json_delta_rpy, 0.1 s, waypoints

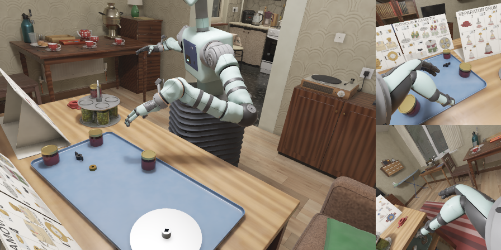R 273 -445 224, 72 63 -29, 63 -77 -11, 81, tips 13 -10 103, 18 89 104, 3 90 105. L 461 361 148, 28 -50 -82, -87 -49 1, 71, tips 13 2 105, 18 -81 106, 4 -81 106. Base. Camera 617 1276 607, -34 -82 -45, -94 34 8

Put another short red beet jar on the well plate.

{"right": {"position": {"x": 0.4, "y": -0.6, "z": -0.6}}, "left": {"position": {"x": -30.5, "y": 88.7, "z": -34.5}, "rotation": {"roll": -4.7, "pitch": -2.9, "yaw": 15.3}, "thumb": {"thumb_x": -0.9, "thumb_y": 0.4, "thumb_z": -0.1}, "index": {"index_x": -0.1, "index_y": -0.5, "index_z": -0.1}, "middle": {"middle_x": 0.0, "middle_y": 0.3, "middle_z": 0.0}}}
